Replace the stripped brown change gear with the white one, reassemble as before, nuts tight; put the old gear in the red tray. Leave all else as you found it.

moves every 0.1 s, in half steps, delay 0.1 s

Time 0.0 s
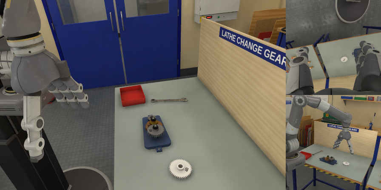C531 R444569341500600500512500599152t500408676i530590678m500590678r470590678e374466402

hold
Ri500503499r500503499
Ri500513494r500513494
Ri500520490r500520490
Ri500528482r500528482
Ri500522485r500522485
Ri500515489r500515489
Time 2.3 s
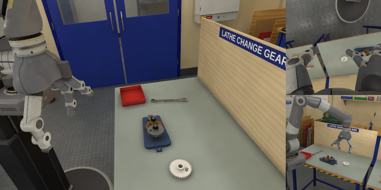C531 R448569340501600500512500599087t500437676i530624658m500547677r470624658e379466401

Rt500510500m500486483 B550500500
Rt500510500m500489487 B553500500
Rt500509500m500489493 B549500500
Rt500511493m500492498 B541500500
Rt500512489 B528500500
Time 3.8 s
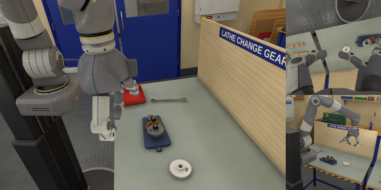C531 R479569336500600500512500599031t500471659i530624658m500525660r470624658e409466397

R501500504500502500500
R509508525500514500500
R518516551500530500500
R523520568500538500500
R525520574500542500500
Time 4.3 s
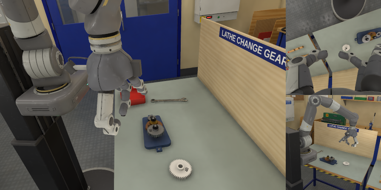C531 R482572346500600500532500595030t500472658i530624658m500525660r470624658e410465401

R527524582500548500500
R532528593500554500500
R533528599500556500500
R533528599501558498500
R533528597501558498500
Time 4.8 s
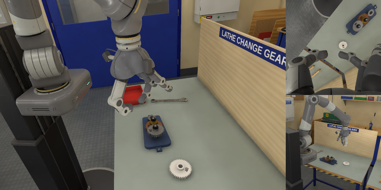C531 R491580371500600500575500567030t500472658i530624658m500525660r470624658e412463409

R535528596502556499500
R535528596500556500500
R532528595499556498500
R532528593501554498500
R532528593502554499500e531508483
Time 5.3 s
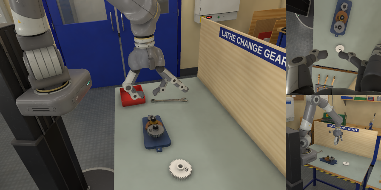C531 R500588398500600499598500518030t500472658i530624658m500525660r470624658e418464410

R534528592502554499500e537510484
R534528592501554498500e542512493
R532528595501556498500e547514497
R532526593501556498500
R532526593501556498500
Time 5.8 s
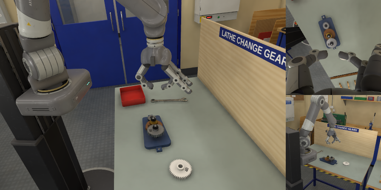C531 R509596424500600499594500466030t500472658i530624658m500525660r470624658e431468408

R533528597502556499500
R533530599500556500500
R533530597499558498500
R533528597501558498500
R533528599501556498500
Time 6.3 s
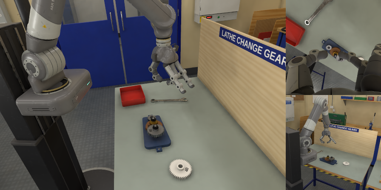C531 R518604452499600500562500421030t500472658i530624658m500525660r470624658e449475416

R535528596501556498500e558532544
R535528596501558498500e553534548
R533532597501558498500e549538557
R530536595499554498500e546542562
R526548578499546498500
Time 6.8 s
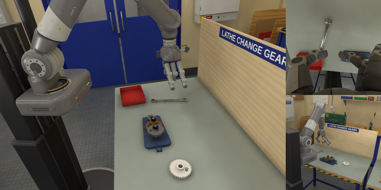C531 R527613479499600499512499401030t500472658i530624658m500525660r470624658e464486431

R518568551501530498500
R509572525501516498500
R504562507
R502540499
R499516498502500499500
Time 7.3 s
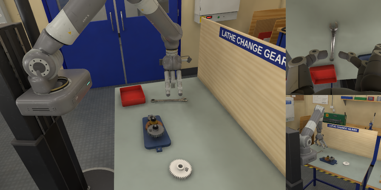C531 R530630487500600499496499400030t500472658i530624658m500525660r470624658e473496439

hold
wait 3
R499500498
hold
hold
R498524501496500499500
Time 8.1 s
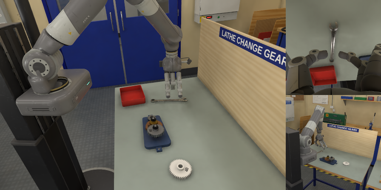C531 R530630486500600500496500400030t500472658i530624658m500525660r470624658e473496439

R496552501492500500500
R497570503490500501500
R498574501492502500500
R496564501e524540518
R498548501
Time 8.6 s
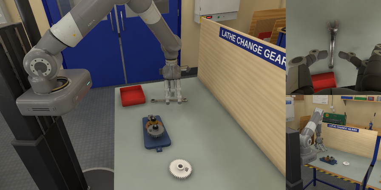C531 R529646486499600493495493400030t500472658i530624658m500525660r470624658e479506447

R499524498
R500506500
hold
hold
hold
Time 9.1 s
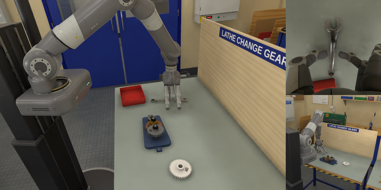C531 R529651487499600493495493400030t500472658i530624658m500525660r470624658e480508447

R500504500
R500508500
R500512500
R500512500
R500510500
R500510500
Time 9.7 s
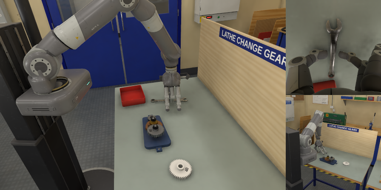C531 R529653487499600493495493400030t500472658i530624658m500525660r470624658e481510448

R499510498
R500500500
R499498498
Rt500500501
hold
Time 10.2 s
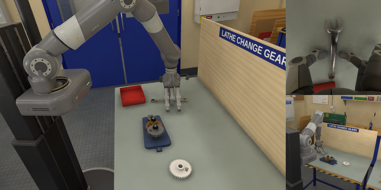C531 R529654487500600493495493400029t500472658i530624658m500525660r470624658e481510448

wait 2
Rt500501500m500499500
Rt500505500m500495500
hold
Rm500495500
Rt500503500m500495500
Rt500503500m500495500
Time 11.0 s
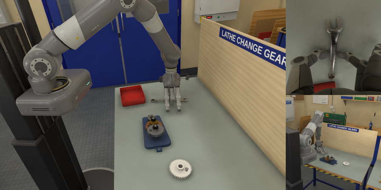C531 R529654487500600493495493400019t500477658i530624658m500519660r470624658e481510448

Rt500503500m500495500
Rt500504500m500495500
Rt500504500m500495500
Rt500504500m500500499
Rt500501499i500500499m500497498r500500499
Rt500502498i500497502m500494497r500497502
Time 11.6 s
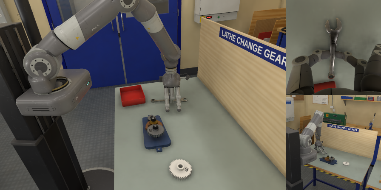C531 R529654487500600493495493400011t500480659i530624658m500515661r470624658e481510448

Ri500494505r500494505
Rt500502498i500495504r500495504
R500502500i500497502r500497502
Ri500499501r500499501
hold
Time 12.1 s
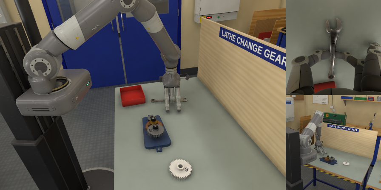C531 R529654486500600493495493400010t500480657i530612668m500514660r470612668e481510448

hold
R500486500
R500464500498500501500
R500446500t500503499i500499501m500494497r500499501
R498436501498500499500i500497502r500497502
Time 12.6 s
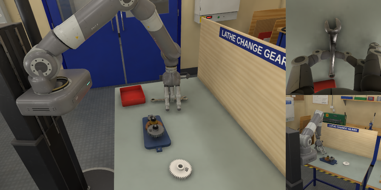C531 R529649486499600493495493400010t500480658i530613666m500514660r470613666e478506447

R500434500
R500436500496498501500i500497502r500497502
R489442491496482501500i500496503r500496503
R473448478498460501500e470456467
R455464465498436501500e469454455
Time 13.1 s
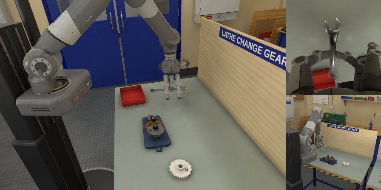C531 R527632485501600490505490401010t500480658i530609670m500513660r470609670e470494443

R444484453499418502500i500499500r500499500
R439496451501408502500
R436500449501404502500
R436502447498408501500i500496502r500496502
R439508451496410501500i500494503r500494503
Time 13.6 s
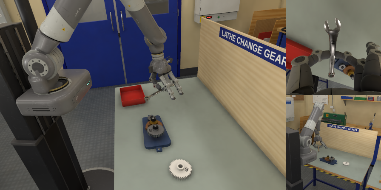C531 R511629472508599494578490438010t500480658i530607671m500513660r470607671e460483430

R453526463488430503500e500498485
R472550481478458504500i500495503r500495503e529526529
R488562493474480505500i500495502r500495502
R497554503476494503500
R501534502484500500500
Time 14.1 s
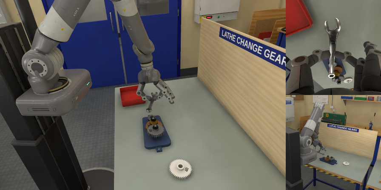C531 R502640465509598483598488482010t500480658i530598675m500513660r470598675e466489437

Ri500497501r500497501
R499500498498502499500
hold
hold
hold
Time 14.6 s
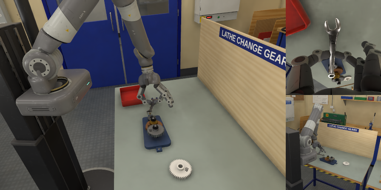C531 R502643465510597477597486482010t500480658i530595676m500513660r470595676e467490440

hold
R510512506500504500500
R519524509500508500500
R514528506
R505522503500502500500
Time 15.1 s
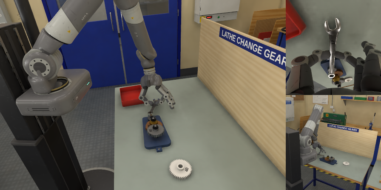C531 R505647466509597477597486479010t500480658i530594676m500513660r470594676e471494442

R498510501
R500502500
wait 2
Rt500503499m500496498
Rt500501499m500499499
Rt500499500m500501500
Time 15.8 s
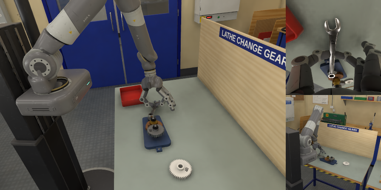C531 R505649466509597477597486478010t500480658i530594676m500513660r470594676e472495443

Rt500497500m500502500
Rt500496500m500504500
Rt500493500i500507497m500509500r500507497
Rt500496500i500516491r500516491
Ri500517491m500506500r500517491
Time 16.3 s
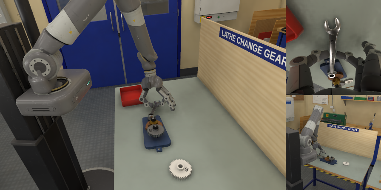C531 R505649466509597477597486478023t500475658i530600674m500521660r470600674e472495443

Ri500516490r500516490
Ri500514490r500514490
Ri500512490r500512490
Ri500509493r500509493
Ri500506496r500506496
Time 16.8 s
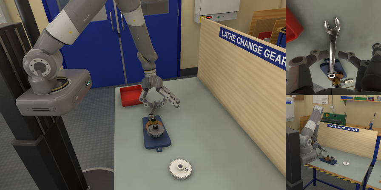C531 R505649466509597477597486478026t500474658i530622659m500523660r470622659e472495443

hold
hold
R500474500
R500446500i500501499r500501499
R499440498i500502498
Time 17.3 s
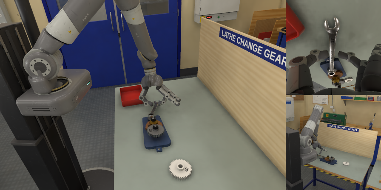C531 R505643466509597477597486478026t500474658i530623659m500523660r470623658e468491441

R498452499r500502498
R500474500
R500492500
hold
hold
Rt500498503i500501499m500503503r500501499
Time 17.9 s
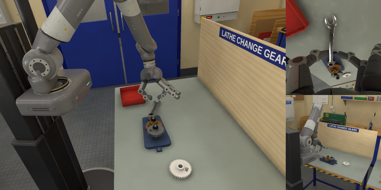C531 R505636466509597477597486478026t500474658i530623659m500523660r470623659e465487438

Rt500488511i500494504m500517512r500494504
Rt500461521i500482513m500541520r500482513
Rt500445517i500473516m500552516r500473516
Rt500449508i500479511m500546506r500479511
Rt500466499
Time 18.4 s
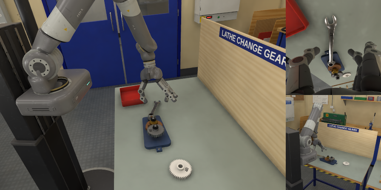C531 R505636466509597477597486478125t500426680i530596677m500574681r470596677e465487438

Rt500482497i500494502m500513498r500494502
Rt500491498m500509499
Rm500506499
R502500499504514499500t500507499i500491500m500492499r500491500
R501498498506540500500t500512500i500488500m500488500r500488500
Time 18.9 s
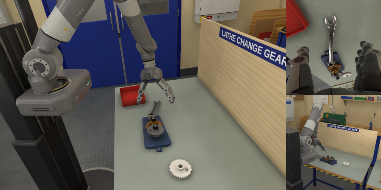C531 R505636466508597477596486474152t500409677i530589679m500588679r470589679e465487438

R500496494508566500500t500510499i500489499m500490499r500489499
R499496490512586497500t500508498i500490499m500490499r500490499e504500478
R499496490512596492500t500507499i500489500m500489500r500489500e500496477
R499496490512598490500t500507500i500488500m500488500r500488500
R497498490510598491500t500507500i500488500m500488500r500488500
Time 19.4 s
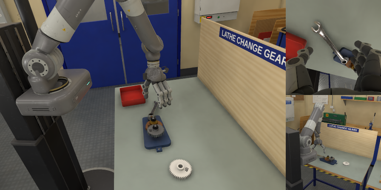C531 R505635464497599486545489412122t500424676i530570678m500569678r470570678e465487434

R497498490508600490500t500507500i500488500m500489500r500488500
R497496490505600486500t500508500i500488500m500488500r500488500
R495496491502598485500t500508500i500488500m500488500r500488500e476484519
R496496493498598486500t500509500i500488500m500488500r500488500e478488527
R498496492497598488500t500510500i500488500m500488500r500488500
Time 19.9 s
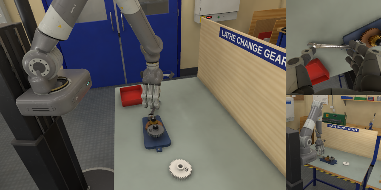C531 R504634462500600492451493413095t500434676i530552678m500552678r470552678e459483438

R498496494495584489500t500511500i500488500m500488500r500488500
R499498496494560493500t500511500i500488500m500488500r500488500e479496551
R497500497495544495500t500511500i500488500m500489500r500488500
R499500498495540495500t500510500i500495500m500495500r500495500
R499498498495538497500t500511500i500495500m500495500r500495500
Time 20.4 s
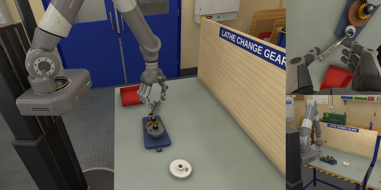C531 R504634460500599487410495456064t500448676i530536678m500536678r470536678e453482453

R499498496495540497500t500512500
R498498494495544495500t500512500r500498500
R499498496493548496500t500501499r500498500
R499498498493548498500t500503499i500497500m500497500r500497500e464540595
R501500496493550498500i500499500m500499500r500499500e464552597
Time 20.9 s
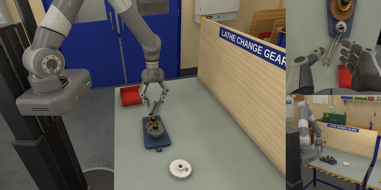C531 R503634459497598483400496499051t500458676i530533678m500533678r470533678e444489476

R501498496493546498500t500506499i500498499m500499499r500499499e468556588
R502498499496526499500t500504500i500501500m500502500r500502500
R502500499498508501500t500501500m500501500r500501500
Rt500503500i500499500m500499500r500499500
Rt500501500i500501500m500499500r500500501
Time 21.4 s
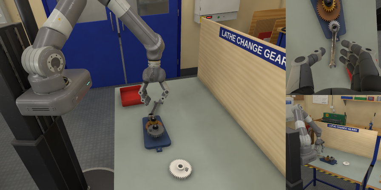C531 R504633459493598481402497522047t500462675i530532678m500533678r470533678e440496487

Rt500504500i500499500m500498500r500498500
Rt500501500i500501500m500501500r500501500
Ri500501500
hold
hold
hold
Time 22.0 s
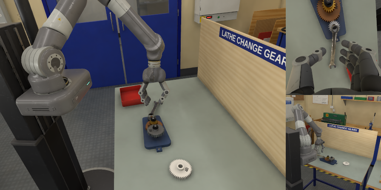C531 R503633459493598481402497521045t500465675i530533678m500533678r470533678e440496487

hold
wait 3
R497518497t500508500i500495500m500495500r500495500e499520519
R494536493500502500500t500510500e503538532
R494540493t500504500r500495500e505540532
R498534494t500504500i500495500m500495500r500495500e506536528
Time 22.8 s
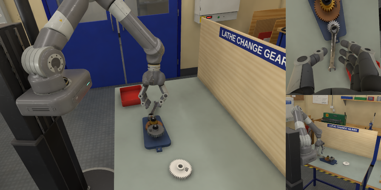C531 R503640458493598481403497522034t500472675i530529678m500529678r470529678e440502492

R498530494t500503500i500496500m500495500r500495500e506532523
R496526495i500496500e506524515
R499516496i500499500m500499500r500499500
Ri500498500m500499500r500499500
Rt500502500i500499500m500499500r500499500
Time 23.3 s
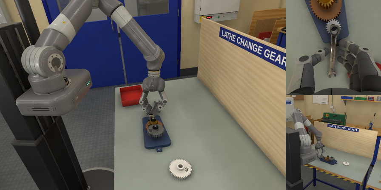C531 R502645457493598481403497522027t500474675i530525678m500524678r470524678e442508496

Rt500499500i500501500m500501500r500501500
Rt500503500i500499500m500498500r500498500
Rt500504500i500496500m500496500r500495500
Rr500495500
Rt500504500i500496500m500495500r500495500
Rt500504500i500496500m500495500r500495500
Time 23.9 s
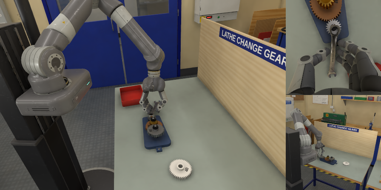C531 R502645457493598481403497522018t500478675i530521678m500520678r470520678e442508496

Rt500504500i500496500r500495500
Rt500499500i500496500m500495500r500495500
Ri500495500m500501500r500501500
Rt500504499i500499499m500498499r500498499
Rt500513495i500496498m500495498r500495498
Rt500521492i500493497m500490497r500490496
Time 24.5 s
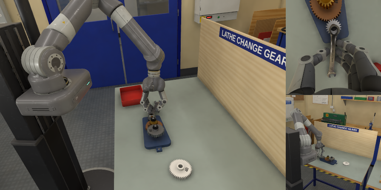C531 R502645457493598481403497522015t500479676i530517678m500517678r470517678e442508496

Rt500521491i500491497m500489496r500489496
Rr500489496
Ri500490497r500488496
Ri500490496
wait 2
R499476498508500500500e493480489
R499452496516500500500e491460474
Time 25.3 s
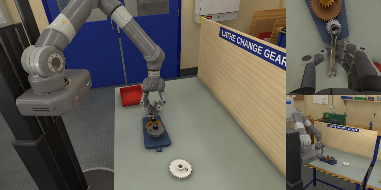C531 R502645457493598482402497522011t500482675i530517678m500516678r470516678e441506495

R500438494523500500500e496442455
R506436490523496500500e504434439
R522448473519478501500
R537462453513456503500
R553480438507440502500
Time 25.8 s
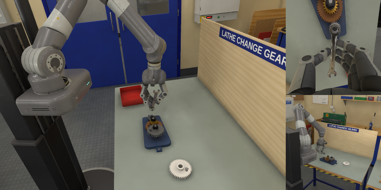C531 R505629453494600499401494509011t500482675i530517677m500516678r470516678e445492479

R561496429502432501500
R566502424501426502500
R567502421500424500500
R565502420501424498500
R565500420502424499500
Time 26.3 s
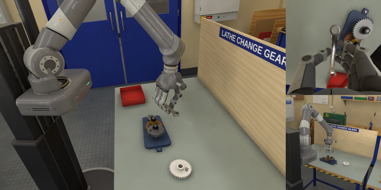C531 R523629432493600496418492443011t500482675i530517677m500516678r470516678e462493462

R566500422500424500500
R564502424499426498500
R554502431499434498500
R542504441499444498500
R515516463501462498500
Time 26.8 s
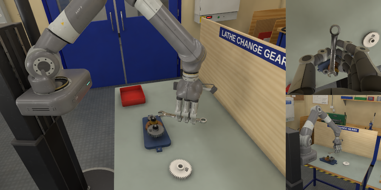C531 R540629411497600493472492404011t500482675i530517677m500516678r470516678e473497445

R490524480500480500500
R485516492
hold
hold
hold
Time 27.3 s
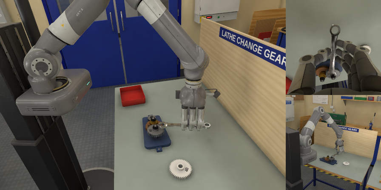C531 R539633407498600493486492401011t500482675i530517677m500516678r470516678e474498442

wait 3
R498500501
R496500501501498502500
R492500502
R491500498501500502500
R489500499
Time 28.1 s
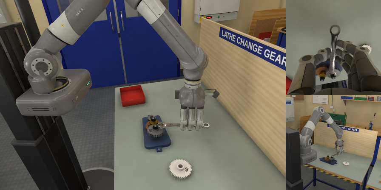C531 R538633407497600493487493401011t500482675i530517677m500516678r470516678e474498442

R491500498
R491500498
R489500499
R489500499
R492498500
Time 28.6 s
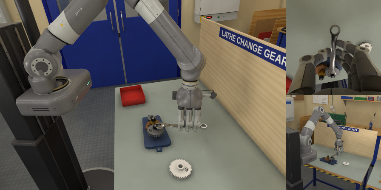C531 R535634407497600493486493401011t500482675i530517677m500516678r470516678e473496442

R492498500t500518492i500491497m500488495r500487494
R489498499
R489500499
R489500499
hold
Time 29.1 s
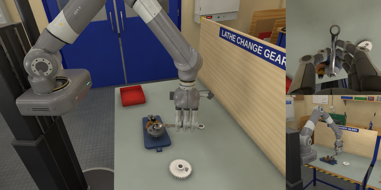C531 R533634406497600493487493401011t500481675i530517677m500516678r470516678e472495442

hold
R498500501
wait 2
R500498506500496500500
R501498510500492500500
R500498515501492502500
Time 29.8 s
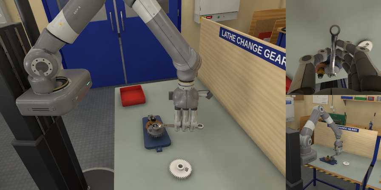C531 R532634408497600493490493401011t500481675i530516677m500516678r470516678e471495442

R500500516501492502500
R500500523502492499500
R499498527502490499500
R500498529500488500500
R499500527501490502500
